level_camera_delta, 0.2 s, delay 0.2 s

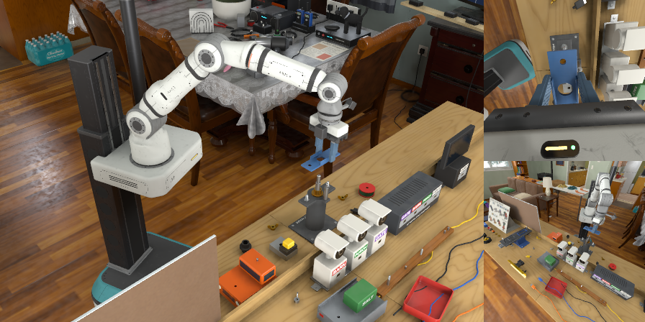R 243 848 1242, -1 100 1, 67 1 -74, 42. Base. Camera 1127, -1 57 82, 100 1 0

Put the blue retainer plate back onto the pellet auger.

R499586497499500500490
